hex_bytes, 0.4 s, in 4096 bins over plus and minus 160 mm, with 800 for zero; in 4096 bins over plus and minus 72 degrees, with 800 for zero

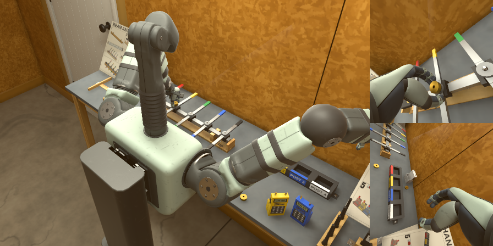R 524 716 742, 1 100 0, 5 0 100, 35, tips 12 15 104, 20 63 105, 6 63 105, -9 34 55. L -63 942 1255, 0 100 -1, -33 -1 -94, 36, tips 12 -15 104, 20 -64 105, 5 -64 105, -8 -33 55. Base. Camera 1031, -1 65 76, 100 2 0

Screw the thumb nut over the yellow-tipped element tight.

7F37FC80780080080090C80080080080080080080080080080080080080F8047F98107FF629C5080079D801800858800800860801800800800800800800
